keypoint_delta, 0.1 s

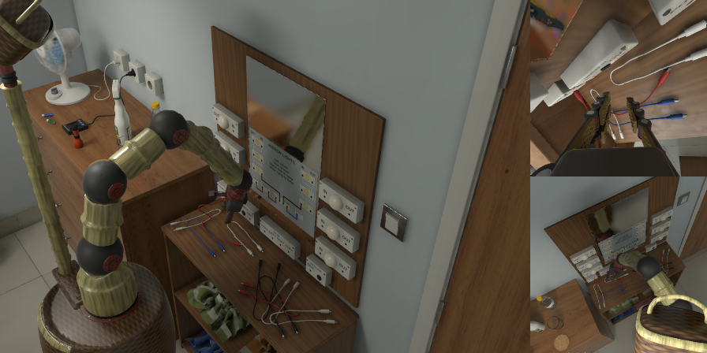R -148 1416 1629, -22 89 39, 8 42 -90, 30. Base. Camera 1513, 0 60 80, 100 0 0

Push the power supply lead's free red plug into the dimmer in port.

R496497498533528463518508456 B500500500
